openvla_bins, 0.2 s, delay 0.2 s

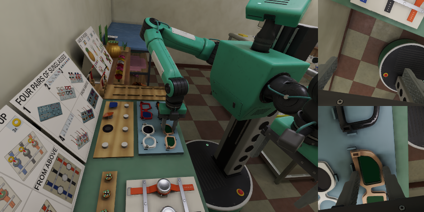R 45 97 761, -12 81 57, 98 0 20, 39. L 257 150 365, -11 82 57, -30 -57 76, 110. Base. Camera 524, 11 -82 -57

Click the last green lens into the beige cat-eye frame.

128 126 127 127 129 127 0 128 128 128 128 128 128 255 128 128 128
